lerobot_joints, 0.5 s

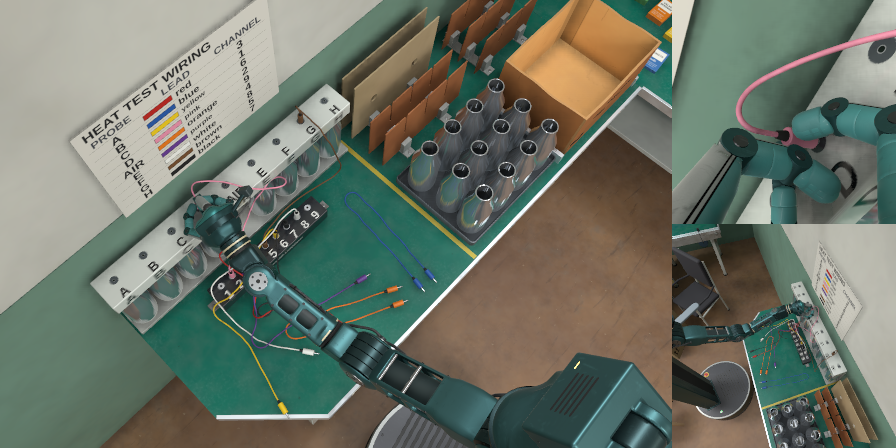R joints 5 46 57 68 15 108, 841 -120 259, 88 -30 -37, -35 13 -93, 23, tips 0 27 106, 13 8 135, -14 8 136. Torso joints 588. Base. Camera 283 219 1505, 20 -33 -92, -85 -53 1
{"j1.pos": 4.5, "j2.pos": 46.5, "j3.pos": 56.7, "j4.pos": 68.3, "j5.pos": 14.9, "j6.pos": 108.3, "grip.pos": 15, "thumb_x.pos": 0.0, "thumb_y.pos": 27.4, "thumb_z.pos": 106.0, "index_x.pos": 13.5, "index_y.pos": 7.8, "index_z.pos": 135.1, "middle_x.pos": -14.0, "middle_y.pos": 8.1, "middle_z.pos": 135.8, "t1.pos": 588.3, "forward.pos": 0.0, "left.pos": 0.0, "turn_left.pos": 0.0}

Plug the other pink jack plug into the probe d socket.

{"j1.pos": 4.5, "j2.pos": 46.7, "j3.pos": 64.0, "j4.pos": 116.9, "j5.pos": 15.3, "j6.pos": 59.0, "grip.pos": 20, "thumb_x.pos": 0.0, "thumb_y.pos": -15.9, "thumb_z.pos": 134.3, "index_x.pos": 23.1, "index_y.pos": 13.7, "index_z.pos": 136.1, "middle_x.pos": -23.3, "middle_y.pos": 13.1, "middle_z.pos": 136.2, "t1.pos": 588.4, "forward.pos": 0.0, "left.pos": 0.0, "turn_left.pos": 0.0}
